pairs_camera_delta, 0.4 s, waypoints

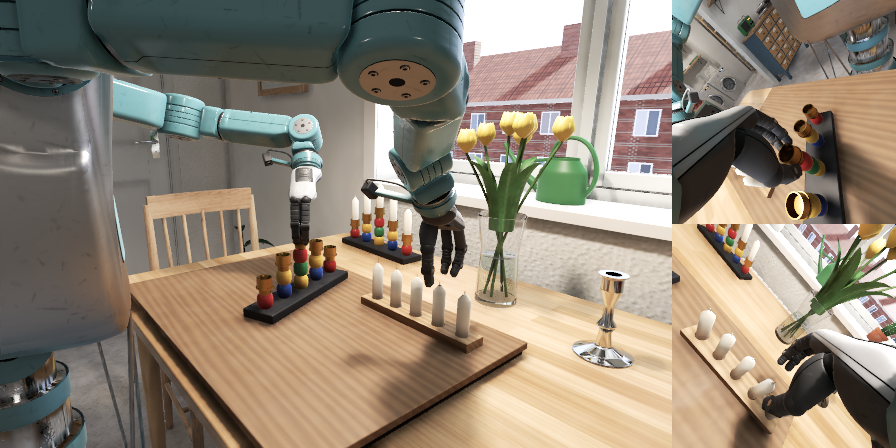R 174 82 727, 0 97 23, 67 -17 72, 52, tips 15 13 124, 24 80 125, 6 80 125. L -71 23 880, 0 97 24, -9 -24 97, 31, tips 15 -24 124, 24 -70 125, 6 -70 126. Base. Camera 374, 0 -97 -23

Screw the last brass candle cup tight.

R: position x=+1 y=+0 z=-1 rotation rx=-0.1 ry=+0.3 rz=+0.1 grip=-1 thumb thumb_x=+0 thumb_y=+0 thumb_z=+0 index index_x=+0 index_y=+0 index_z=+0 middle middle_x=+0 middle_y=+1 middle_z=+0 | L: position x=-1 y=+0 z=+0 rotation rx=-0.7 ry=-40.9 rz=-10.0 grip=+2 thumb thumb_x=+0 thumb_y=+2 thumb_z=+0 index index_x=+0 index_y=-1 index_z=+0 middle middle_x=+0 middle_y=-2 middle_z=+0 | base forward=+0 left=+0 turn_left=+0.0
